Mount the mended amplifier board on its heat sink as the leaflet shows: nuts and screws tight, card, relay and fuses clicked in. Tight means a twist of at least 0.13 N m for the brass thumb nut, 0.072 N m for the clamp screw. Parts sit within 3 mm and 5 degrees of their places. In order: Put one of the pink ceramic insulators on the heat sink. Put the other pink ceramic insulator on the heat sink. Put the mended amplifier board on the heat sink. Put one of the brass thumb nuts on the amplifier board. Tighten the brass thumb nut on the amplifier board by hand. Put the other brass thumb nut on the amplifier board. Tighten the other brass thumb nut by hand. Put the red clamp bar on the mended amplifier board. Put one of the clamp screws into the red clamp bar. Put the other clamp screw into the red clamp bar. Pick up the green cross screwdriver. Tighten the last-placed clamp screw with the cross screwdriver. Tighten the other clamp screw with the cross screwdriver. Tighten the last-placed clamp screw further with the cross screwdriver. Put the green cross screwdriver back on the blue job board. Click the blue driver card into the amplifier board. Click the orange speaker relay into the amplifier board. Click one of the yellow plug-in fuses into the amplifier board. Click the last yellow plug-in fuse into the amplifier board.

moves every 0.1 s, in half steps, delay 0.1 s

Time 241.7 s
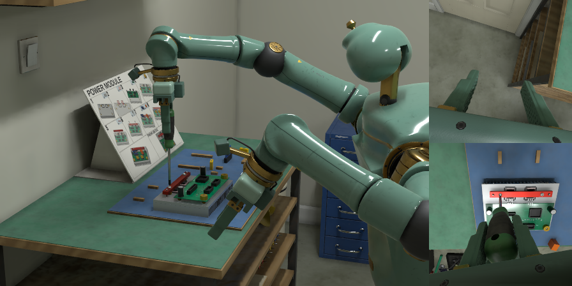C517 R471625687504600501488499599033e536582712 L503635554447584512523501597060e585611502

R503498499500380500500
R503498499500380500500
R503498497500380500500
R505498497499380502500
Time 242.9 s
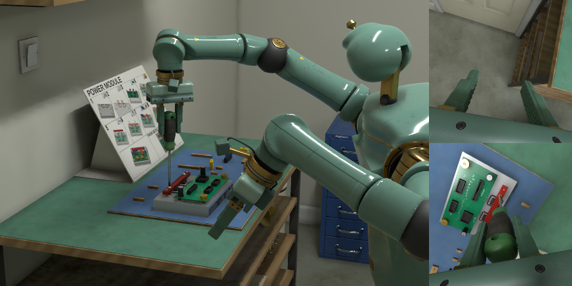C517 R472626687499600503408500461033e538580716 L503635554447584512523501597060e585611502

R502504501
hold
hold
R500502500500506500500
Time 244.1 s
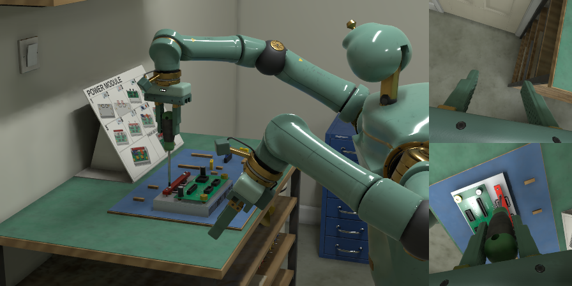C517 R472626687502600504417499556033e537581713 L503635554447584512523501597060e585611502

R499502502500594500500
R499502502498596499500
R499502502498598499500
R499502502500598500500
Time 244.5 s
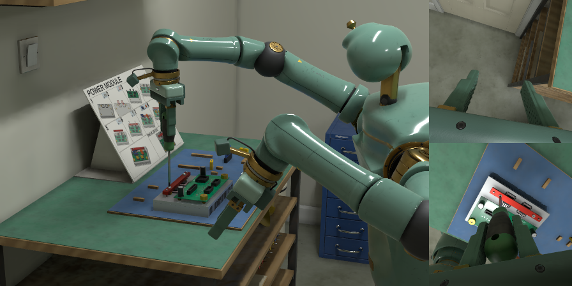C517 R471626687503600502471499596033e536582713 L503635554447584512523501597060e585611502

R501502503500596500500
R501502503498598499500
R501502504498598499500
R501502503498598499500
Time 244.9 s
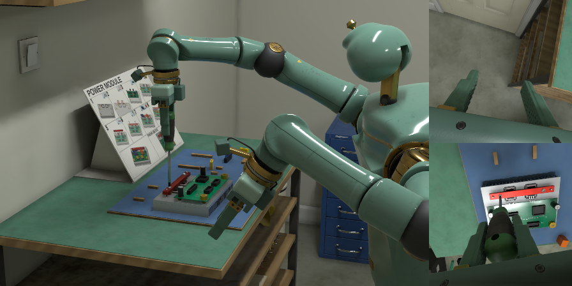C517 R471626688503600499544499590033e536583714 L503635554447584512523501597060e585611502

R501502503500600500500
R501502503501600498500
R501502503499600497500
R502502501498600499504
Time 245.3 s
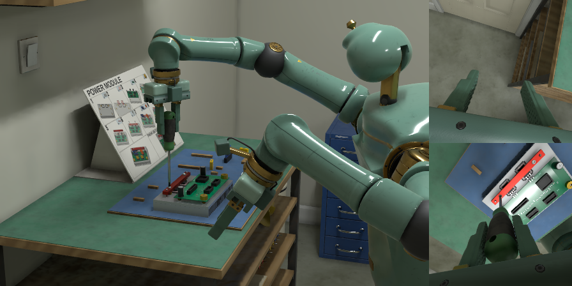C517 R472626688502600498588499548034e537583716 L503635554447584512523501597060e585611502

R504502501500598500500
R502502501500596500500
R502502501500596500500
R502502501500596500500
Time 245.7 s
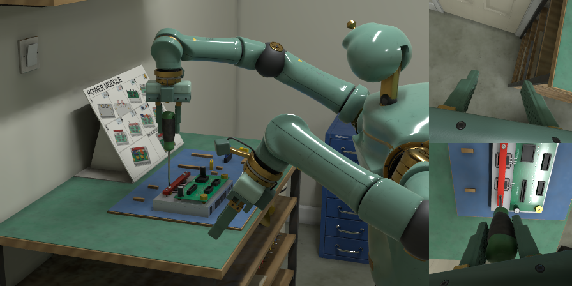C517 R472626688499600498596500473031e537583719 L503635554447584512523501597060e585611502

R502500501498588499504
R502500501497556501504
R502500501499522502500
hold
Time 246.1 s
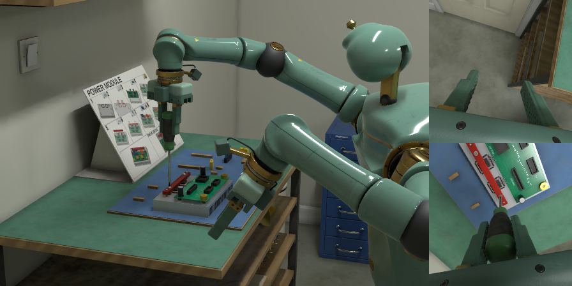C517 R472626688498600498582500443030e538584721 L503635554447584512523501597060e585611502

hold
hold
hold
R499498502500490500490
R497496501500478500500
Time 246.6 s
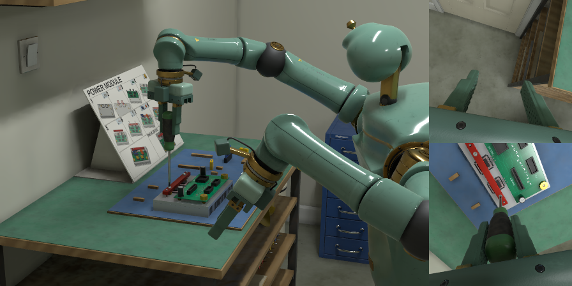C517 R472626689499600497585499447029e538584721 L503635554447584512523501597060e585611502

R500484500500482500500
R502472501501490503500
R503470503501484503500
R502480507500470500500
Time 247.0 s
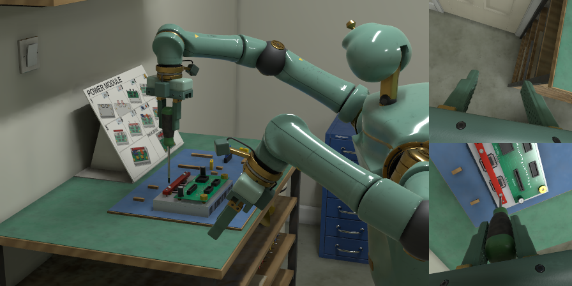C517 R472622689498600498590500456029e538582719 L503635554447584512523501597060e585611502

R502490511500450500500
R506494515500430500500
R506494519502414501500
R505494523502404501500
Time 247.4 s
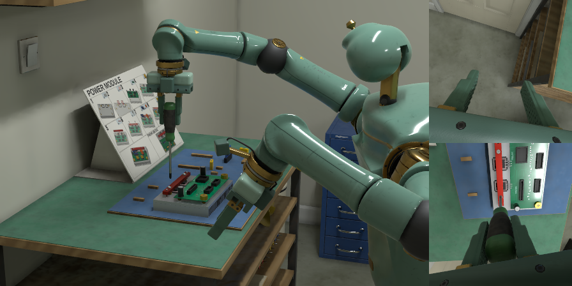C517 R473621692500600497600500503029e539581719 L503635554447584512523501597060e585611502

R507496523500398500500
R508496522500398500500
R508496520500398500500
R508494520501398503500
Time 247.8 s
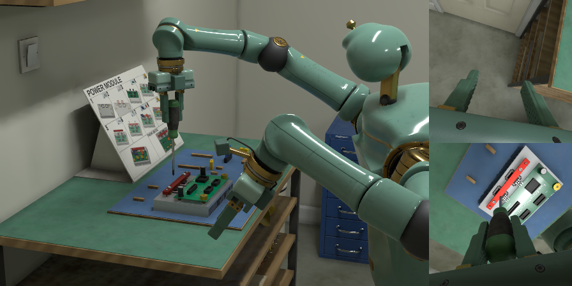C517 R474620696503600498571499571029e540580721 L503635554447584512523501597060e585611502

R508496520501396503500
R508498520500396500500
R508498520500396500500
R508498520500398500500
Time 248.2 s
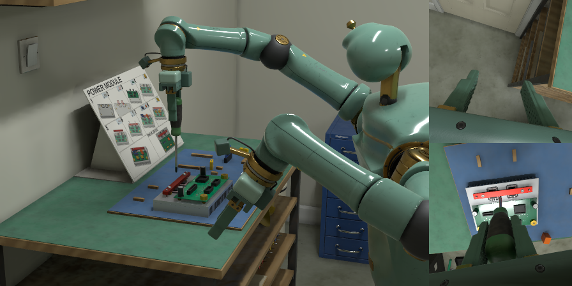C517 R476620701503600501493500600029e541578723 L503635554447584512523501597060e585611502

R510498520500396500500
R512498521500396500500
R512500521500398500500
R512500521500398500500
